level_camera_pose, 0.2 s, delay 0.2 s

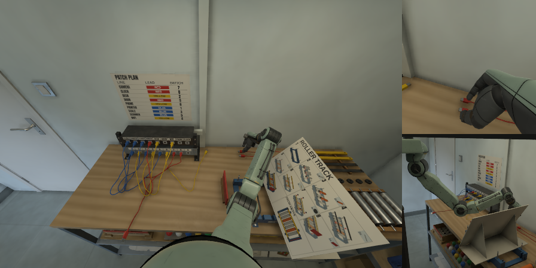R 277 656 613, -26 97 4, 24 2 97, 16, tips 19 31 149, 20 81 150, 8 52 89, -14 48 80. Base. Head 0 41. Camera 782, 0 66 75, 100 0 0
R569664403474597504524502597016t500500500i500500500m500500500r500500500 B500500500 E500500

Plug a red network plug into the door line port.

R582671405466594503511501599016
